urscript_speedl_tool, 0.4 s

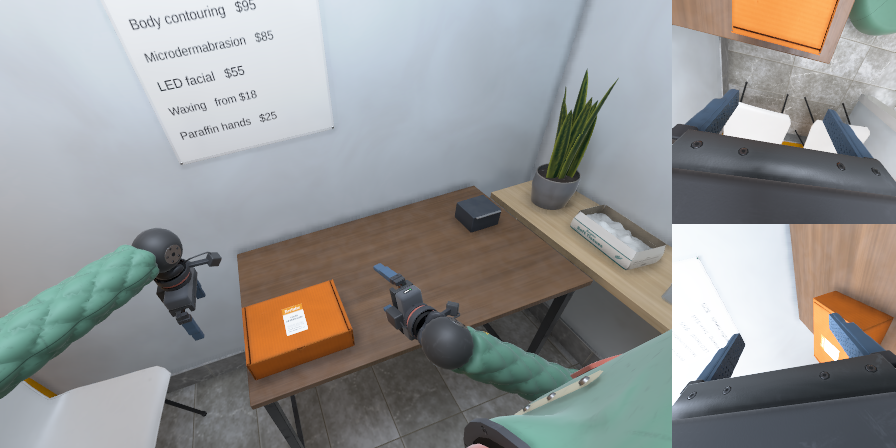R 45 607 475, -43 31 85, 14 95 -27, 110. L -395 599 441, 0 100 0, 29 0 -96, 110. Base. Camera 856, -7 64 77, 99 12 0

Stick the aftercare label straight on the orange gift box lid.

halt
